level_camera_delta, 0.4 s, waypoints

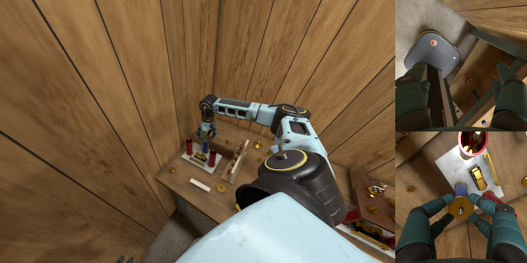R 49 545 498, 0 100 0, -89 0 -46, 22, tips 19 -19 130, 19 20 131, -19 20 130, -19 -20 130. L -254 665 -57, 21 92 33, 4 -34 94, 112, tips 19 66 131, 19 -66 131, -19 -66 131, -19 66 131. Base. Head -42 45. Camera 1458, 0 71 71, 100 0 0

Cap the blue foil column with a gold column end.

R500505500500500500485t500507498i500485495m500487496r501516494 L500500500500500500500 B500500500
